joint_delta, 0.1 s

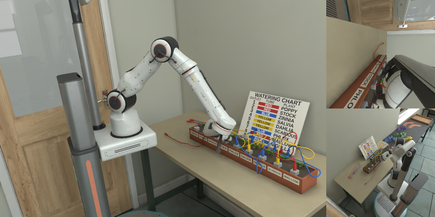R joints 50 42 107 -99 -91 -8, 519 -201 904, 73 27 -63, -35 94 0, 15, tips 24 41 155, 25 92 157, 9 62 105, -14 57 94, -30 56 84. Torso joints 589. Base. Camera -261 -1296 1558, 36 87 -33, 90 -41 -10

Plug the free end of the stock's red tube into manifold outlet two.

R520488512488489499501t500500500i500501499m500500500r500500499l500500501 B500500500
